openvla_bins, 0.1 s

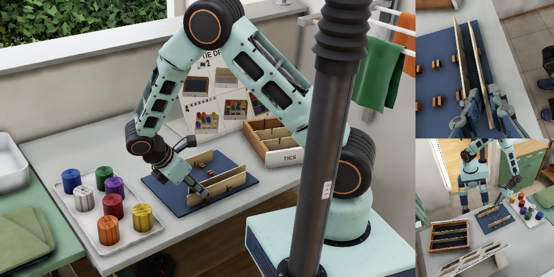R -24 140 1246, 48 51 71, 58 43 -69, 15. Base. Camera 816, 1 -86 -51

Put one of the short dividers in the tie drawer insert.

128 128 128 128 128 128 0 128 128 128
